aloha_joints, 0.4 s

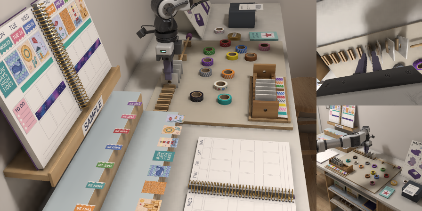R joints 27 90 -100 69 -87 80 -147, 865 83 61, 0 0 -100, 16 -99 0, 15. Torso joints 648. Camera 442 1105 647, 35 -77 -53, -93 -37 -8
[0.463, 1.571, -1.749, 1.207, -1.510, 1.404, -2.567, 0.14, 0.648]

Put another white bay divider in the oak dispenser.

[0.463, 1.570, -1.749, 1.206, -1.511, 1.403, -2.568, 0.00, 0.648]
